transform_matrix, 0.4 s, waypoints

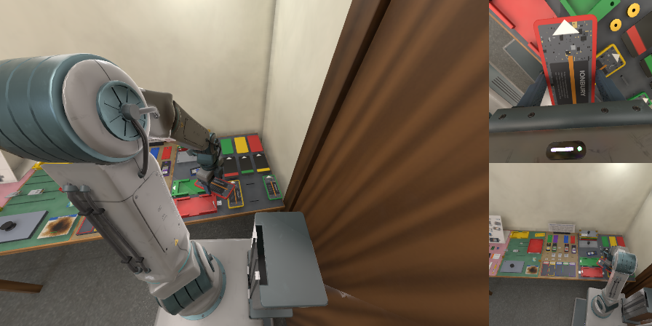R 39 -328 145, 0 -1 -100, -46 -89 0, 75. Base. Head -91 47. Camera -78 71 704, -1 -68 -74, -100 2 0
matrix: 0.890 -0.457 0.000 0.039 -0.457 -0.890 -0.005 -0.328 0.003 0.005 -1.000 0.145; gripper: 0.075
base: 0.000 0.000 0.000
head: -1.591 0.827

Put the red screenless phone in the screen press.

matrix: 1.000 0.030 0.007 0.128 0.030 -1.000 -0.004 -0.303 0.007 0.004 -1.000 0.133; gripper: 0.070
head: -1.590 0.827
